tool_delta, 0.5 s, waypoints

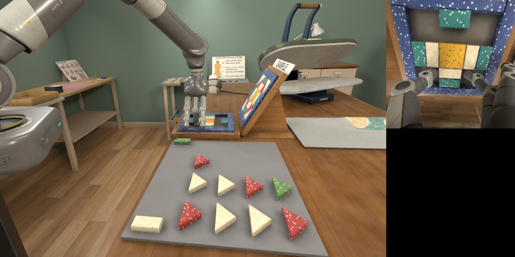R 8 300 899, 1 100 0, -13 0 -99, 61, tips 0 -43 176, 30 116 164, 0 41 179, -30 116 164. Base. Camera 340, -1 36 93, 100 4 0

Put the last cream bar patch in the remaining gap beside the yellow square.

R498534463500500491501t500499500i500508493m500500499r500508495 B500500500
